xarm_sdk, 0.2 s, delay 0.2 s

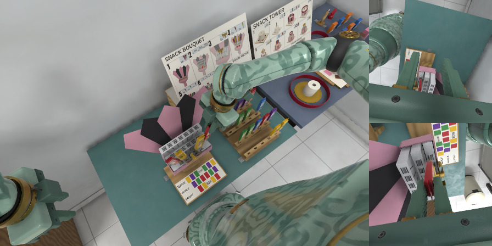R 373 -86 324, -1 23 -97, -100 0 0, 12. L 365 320 473, 0 -1 -100, 100 -1 0, 34. Base. Camera 190 105 905, 38 -21 -90, -58 -82 -5
right.set_servo_cartesian([372.7, -86.5, 324.3, 179.7, 13.4, -90.0])
right.set_gripper_position(90)
left.set_servo_cartesian([365.0, 320.1, 472.9, 180.0, 0.3, 89.2])
left.set_gripper_position(264)
base.move(0.0, 0.0, 0.0)

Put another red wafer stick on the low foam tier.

right.set_servo_cartesian([372.7, -79.3, 294.5, 179.7, 13.5, -89.9])
right.set_gripper_position(81)
left.set_servo_cartesian([365.0, 320.0, 472.9, 179.9, 0.3, 89.2])
base.move(0.0, 0.1, 0.0)
